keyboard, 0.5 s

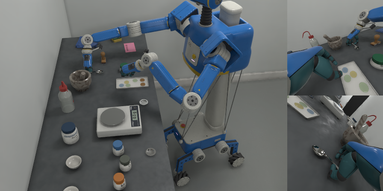R -386 1178 1633, 0 100 0, -5 0 -100, 13, tips 17 27 106, 17 67 108, 6 44 74. L -130 1072 1468, -15 89 43, 98 8 19, 14, tips 15 -27 124, 15 -67 125, 6 -44 74. Base. Camera 1176, -2 64 77, 100 3 0

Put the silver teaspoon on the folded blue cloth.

R> f1 thumb 1 -1 0
